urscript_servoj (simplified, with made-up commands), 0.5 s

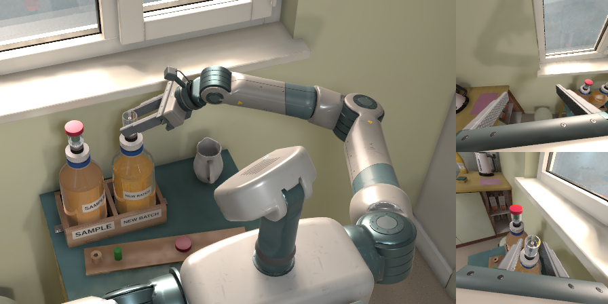R joints 78 27 -74 99 -109 50 12, 710 76 331, 39 69 -60, 87 -50 0, 51. L joints 28 101 19 125 87 -85 -137, 480 519 624, 79 16 -59, 15 -99 -5, 128. Torso joints 705. Base. Camera -583 375 1598, 64 -28 -72, -36 -93 5
right: servoj([1.3537, 0.4663, -1.2854, 1.7289, -1.9077, 0.8697, 0.2122])
right: rq_move(154)
left: servoj([0.4938, 1.7553, 0.3251, 2.1880, 1.5171, -1.4772, -2.3971])
left: rq_move(0)
set_torso([0.705])
set_base([0.000, 0.000, 0.0000])

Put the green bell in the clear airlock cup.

right: servoj([1.3740, 0.4868, -1.2721, 1.7588, -1.8907, 0.8917, 0.2225])
left: servoj([0.5006, 1.7496, 0.3244, 2.1925, 1.5155, -1.4835, -2.3958])
set_torso([0.706])
